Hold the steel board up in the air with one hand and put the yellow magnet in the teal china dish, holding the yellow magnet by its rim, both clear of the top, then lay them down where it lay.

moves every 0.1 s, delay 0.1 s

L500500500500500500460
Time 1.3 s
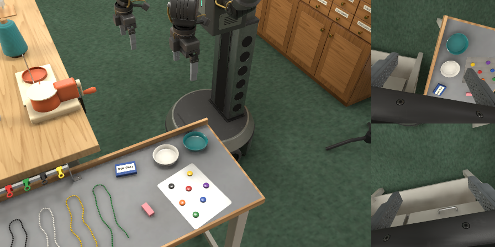C545 R442692557500600500546500411110e443606620 L499668479500600500545500411110e558586503

L500501497499501500460
L501502492498504500460e501504496
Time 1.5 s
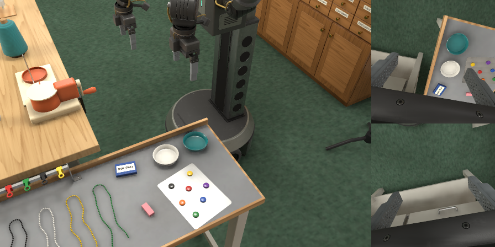C545 R442692557500600500546500411110e443606620 L499669478500600500545500411108e558586503

L503505483496508501460e503509491
L505508473494512501460e505511490
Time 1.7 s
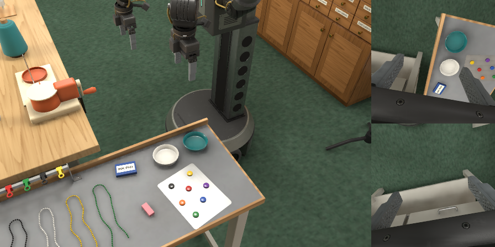C545 R441692557500600500546500411110e443606620 L499669475499600497540498409079e558588501

L506510466492515501460e505509491
L506511463490516501460
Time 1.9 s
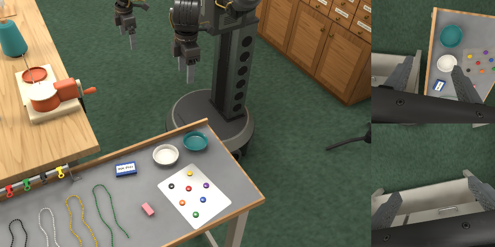C545 R442692557500600500546500411110e443606620 L501672468498600492531493405050e559590499

L506511462490516501460
L506510461490517501465
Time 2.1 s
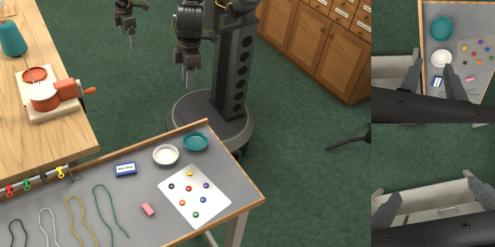C545 R442692557500600500546500411110e443606620 L502674461496599486520487403021e560591497

L506510461490517502500
L506510462490517502500
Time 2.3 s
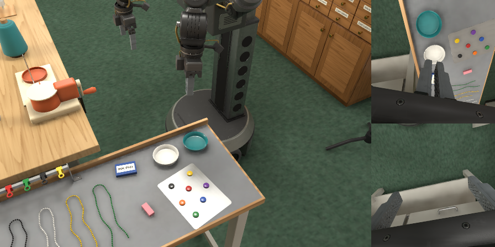C545 R441692557500600500546500411110e443606620 L503676453493598480508480402000e562594496

L506511462490517502500
L505510462489517501500
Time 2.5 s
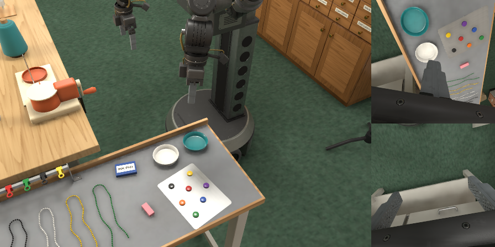C545 R442692557500600500546500411110e443606620 L504678445489596475496474404000e564596494

L505510462489517501500
L505510462490517501500
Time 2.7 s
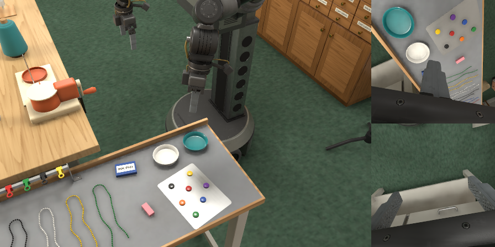C545 R442692557500600500546500411110e443606620 L506680437485594469485467407000e566599492

L505510462490517502500
L505510462490517502500
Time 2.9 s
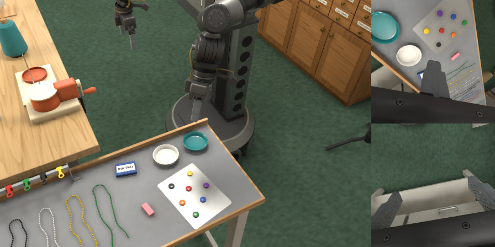C545 R441692557500600500546500411110e443606620 L507683429481592465474461412000e569603490

L505511460490518502500
L505511459490517502500
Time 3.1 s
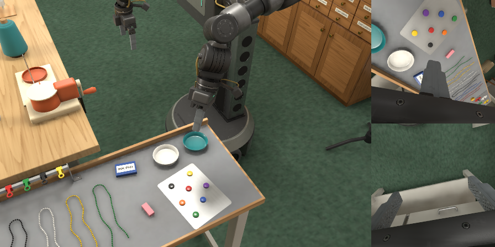C545 R442692557500600500546500411110e443606620 L508685421475589462464455418000e571607488

L505512458490517502500
L506512457490516501500
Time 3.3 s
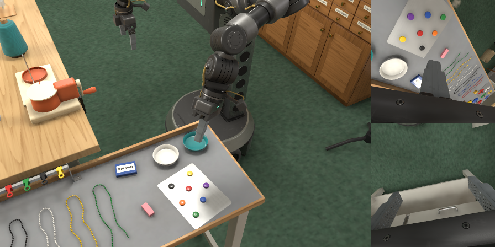C545 R442692557500600500546500411110e443606620 L509687412469586459455449426000e572611486

L506510462492513501500
L504507472494509501500
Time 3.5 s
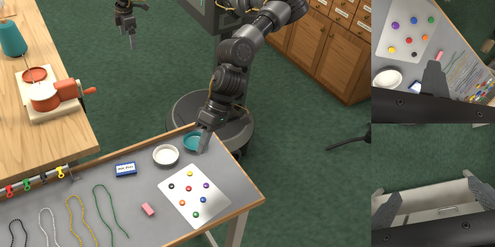C545 R442692557500600500546500411110e443606620 L510690404465584458448445434000e571616483

L501503485496505501500
L500501494
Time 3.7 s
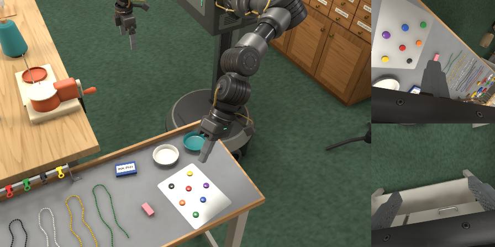C545 R442692557500600500546500411110e443606620 L511691400463582457446443438000e571618482

hold
hold
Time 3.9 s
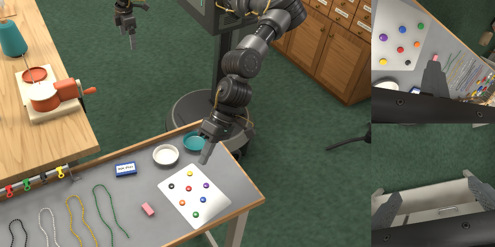C545 R442692557500600500546500411110e443606620 L511691400462582457446443439000e571618482

hold
R500502501 L500502501
R500507501e500507501 L500506501e499505501
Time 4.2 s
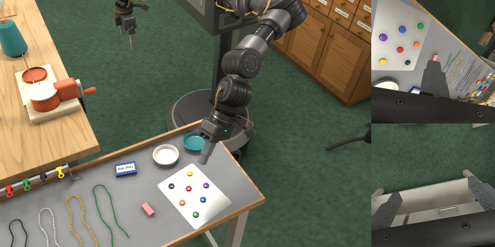C545 R442692557500600500546500411110e443606620 L511691400462582457446443438000e571618482

R500514501e500515500 L500513501e499513501
R500521500e500521500 L500521500e499520500
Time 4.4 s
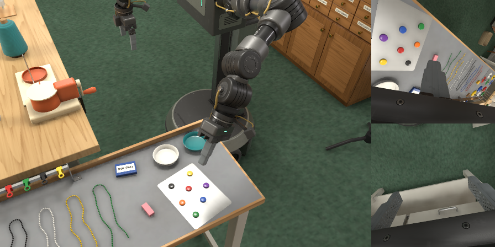C545 R442694557500600500546500411110e443608620 L511693400462582456446442439000e571621482

R500526499e498524499 L500527500e500524499
R500525500e499524499 L500526500e500524499
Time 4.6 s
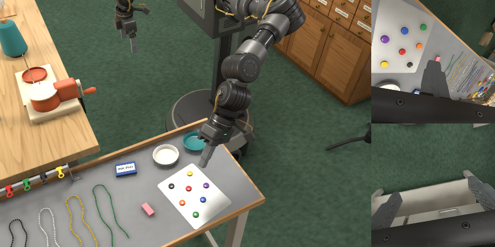C545 R442699557500600500546500411110e442613620 L511698400462582456446443439000e571625482

R500523500e500522500 L500523500e500523500
R500522501e500522500 L500521500e500522500
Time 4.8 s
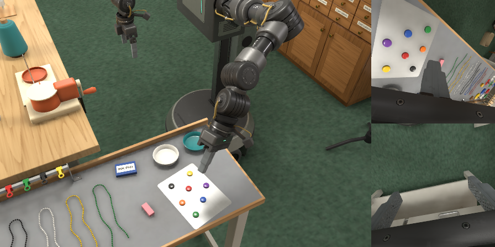C545 R442704557500600500546500411110e442618620 L511703400462582457446443438000e571630482

R500521501e500521500 L500520501e500522500
R500521501e500521500 L500521501e500522500
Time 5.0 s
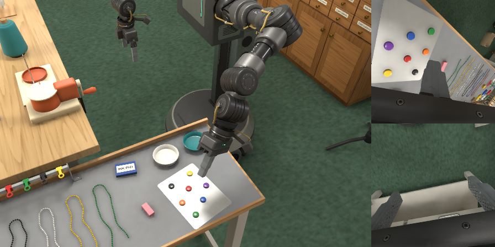C545 R442709557500600500546500411110e442623620 L511708400462582457446443438000e571635482

R500520500e500521500 L500520500e500521500
R500521500e500522500 L500521500e500521500
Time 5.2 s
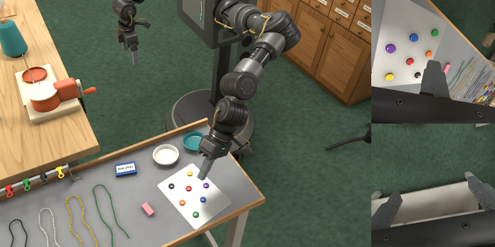C545 R442713557500600500546500411110e442627620 L511712400462582457446443438000e571639482

R500521500e500521500 L500520500e500521500
R500521501e500521500 L500521501e500521500
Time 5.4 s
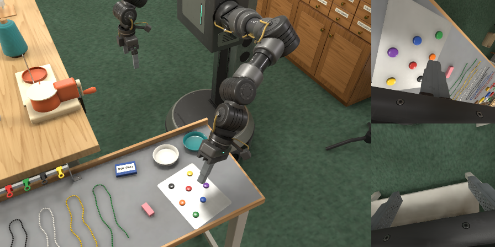C545 R442718557500600500546500411110e442631620 L511716400462582457446443438000e571643482

R500520501e500520501 L500519501e500520500
R500516500e502518501 L500516500e500519501
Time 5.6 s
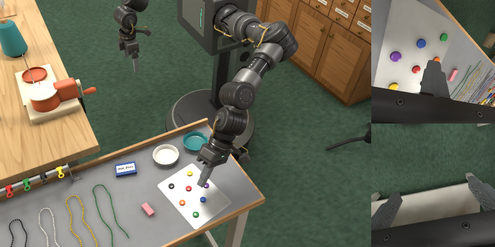C545 R442722557500600500546500411110e442636620 L511721400462582457446443438000e571648482

R500510500e502513501 L500510500e499514501
hold
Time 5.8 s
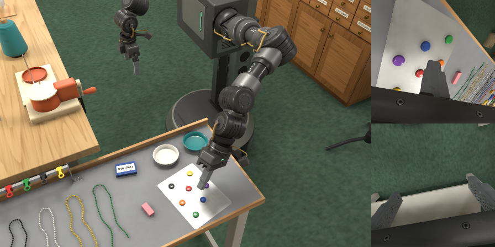C545 R442725557500600500546500411110e443639620 L511724400462582457446443438000e571651482

hold
hold
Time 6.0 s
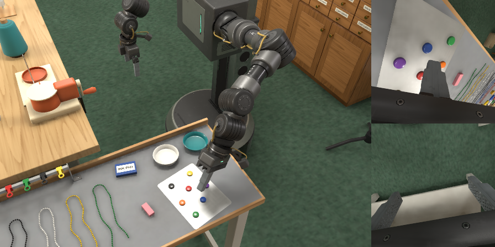C545 R442725557500600500546500411110e443639620 L511724400462582457446443438000e571651482

hold
hold
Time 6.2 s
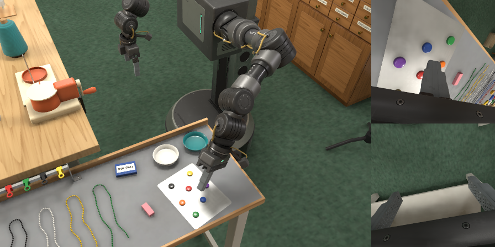C545 R442725557500600500546500411110e443639620 L511724400462582456446443438000e571651482

L498504503
L497508505
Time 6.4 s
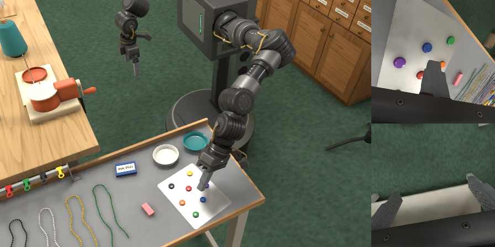C545 R442725557500600500546500411110e443639620 L511724400462582457446443438000e571651482

L496513506
L496517506
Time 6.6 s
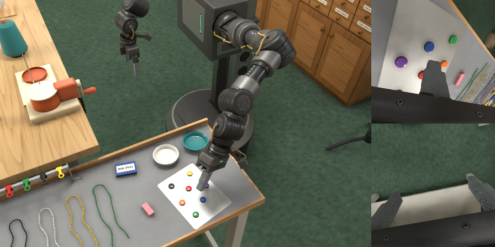C545 R442725557500600500546500411110e443639620 L510726401462582457446443438000e571652482

L497517505501500500500
L499514503
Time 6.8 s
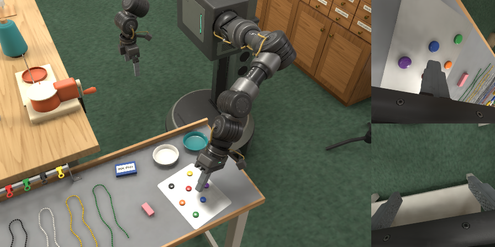C545 R442725557500600500546500411110e443639620 L509730403462582457446443438000e571654481

L504508503
L509506505
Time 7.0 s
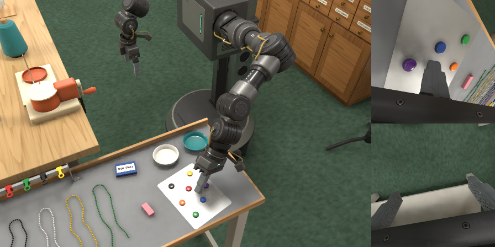C545 R442725557500600500546500411110e443639620 L509732403462582457446443438000e572655481

L518506509
L526505512
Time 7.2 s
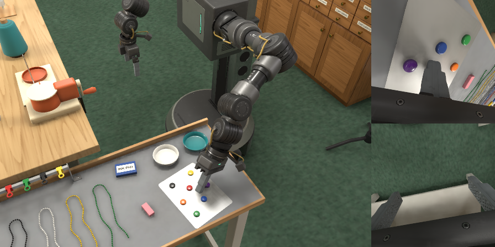C545 R442725558500600500545500411110e443639620 L511732404462582456446442439000e576655482

L532505515
R500500500 L534506517e532497513
